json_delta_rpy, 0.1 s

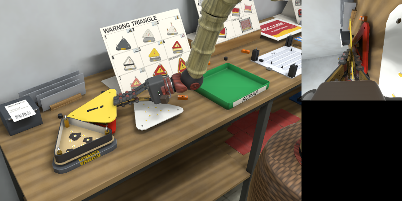R 683 222 82, 49 82 -28, -15 -24 -96, 3. Base. Camera -140 688 709, 67 -50 -55, -60 -80 -1

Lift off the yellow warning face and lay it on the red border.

{"arm": {"position": {"x": -0.4, "y": 0.0, "z": -1.7}, "rotation": {"roll": -1.3, "pitch": 0.5, "yaw": 0.0}, "grip": 0.14}}
